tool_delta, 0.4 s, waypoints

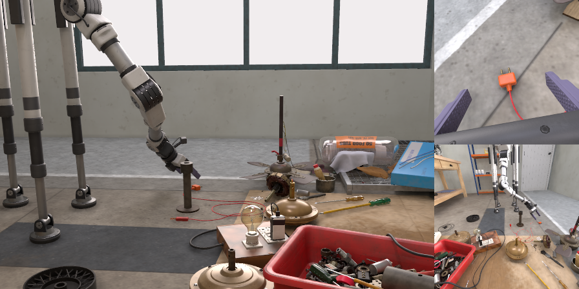R -130 543 1977, 53 71 46, 66 -1 -75, 110. Camera 627, 0 21 98, 100 2 0

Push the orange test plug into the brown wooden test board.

R495498538501500498460
